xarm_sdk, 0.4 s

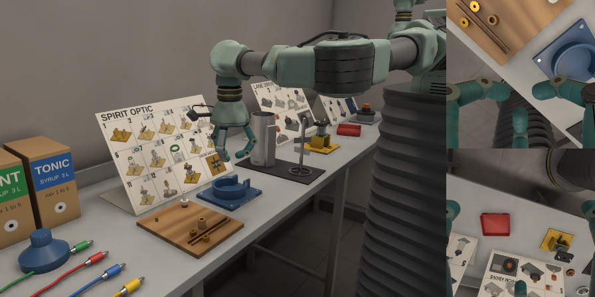R 394 -381 372, 0 0 -100, 0 100 0, 142, tips 0 -82 147, 71 41 147, -71 41 147. L 308 596 172, 1 -1 -100, 100 0 1, 28, tips 0 23 132, 19 -11 133, -18 -11 132. Base. Camera -298 1084 458, 75 -58 -32, -61 -79 -1
right.set_servo_cartesian([393.5, -380.6, 371.6, 179.9, 0.0, 180.0])
right.set_gripper_position(850)
right.move_thumb(0.0, -81.8, 146.7)
right.move_index(70.7, 40.8, 146.7)
right.move_middle(-70.7, 40.8, 146.7)
left.set_servo_cartesian([308.0, 596.0, 171.6, 179.7, 0.6, 90.2])
left.set_gripper_position(165)
left.move_thumb(0.0, 22.7, 132.5)
left.move_index(18.5, -10.7, 132.5)
left.move_middle(-18.3, -10.9, 132.4)
base.move(0.0, 0.0, 0.0)

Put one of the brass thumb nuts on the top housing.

right.set_servo_cartesian([393.6, -380.3, 371.7, 179.9, -0.1, 180.0])
left.set_servo_cartesian([288.2, 704.5, 106.9, 180.0, 0.0, 101.3])
left.set_gripper_position(168)
left.move_thumb(0.0, 22.3, 132.4)
left.move_index(18.8, -10.8, 132.6)
left.move_middle(-18.9, -11.0, 132.5)
